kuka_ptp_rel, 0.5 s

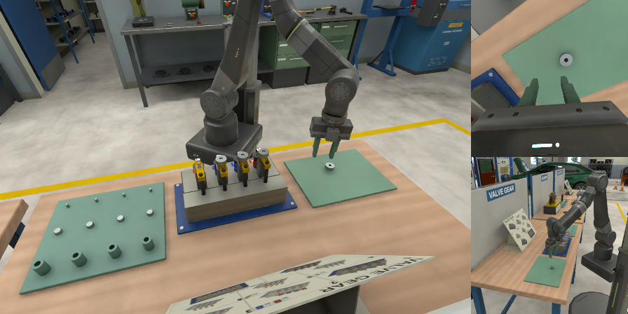R joints -86 29 95 -1 56 70, 155 430 82, 1 0 -100, -29 96 -1, 41. Torso joints 425. Base. Camera 819 437 561, -70 -34 -63, -43 90 -1

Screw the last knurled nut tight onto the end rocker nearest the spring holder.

PTP_REL {A1 -3.56, A2 5.11, A3 -2.09, A4 0.53, A5 -2.93, A6 -9.15}
